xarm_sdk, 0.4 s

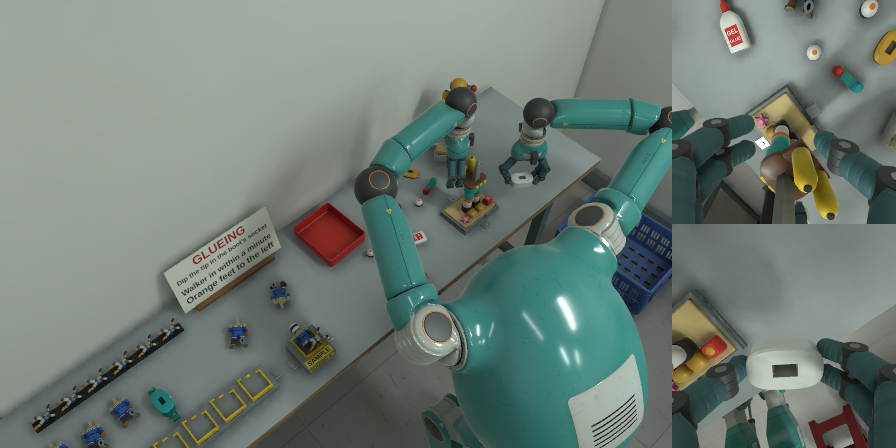R 387 -321 99, -1 -1 -100, -44 -90 1, 52, tips 0 -35 145, 12 33 146, -12 34 147. L 459 -137 167, -4 1 -100, 86 -51 -4, 47, tips 0 33 145, 12 -31 147, -12 -31 147. Base. Camera -365 696 1475, 52 -31 -80, -54 -84 -3
right.set_servo_cartesian([386.7, -321.2, 99.5, 179.3, 0.0, -26.1])
right.set_gripper_position(347)
right.move_thumb(0.0, -34.8, 145.2)
right.move_index(11.5, 33.5, 146.4)
right.move_middle(-11.5, 34.1, 146.6)
left.set_servo_cartesian([459.2, -136.6, 167.4, -178.0, 0.6, 59.2])
left.set_gripper_position(314)
left.move_thumb(0.0, 32.7, 145.4)
left.move_index(11.5, -31.2, 146.6)
left.move_middle(-11.5, -30.7, 146.6)
base.move(0.0, 0.0, 0.0)

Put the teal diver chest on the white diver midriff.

right.set_servo_cartesian([368.1, -254.7, 179.8, 179.5, 0.4, -9.9])
right.set_gripper_position(247)
right.move_thumb(0.0, -24.6, 143.2)
right.move_index(11.5, 24.8, 144.6)
right.move_middle(-11.5, 25.9, 144.9)
left.set_servo_cartesian([450.3, -28.4, 157.0, -177.9, -0.1, 75.7])
left.set_gripper_position(342)
left.move_thumb(0.0, 34.6, 145.2)
left.move_index(11.5, -33.6, 146.4)
left.move_middle(-11.5, -32.9, 146.5)
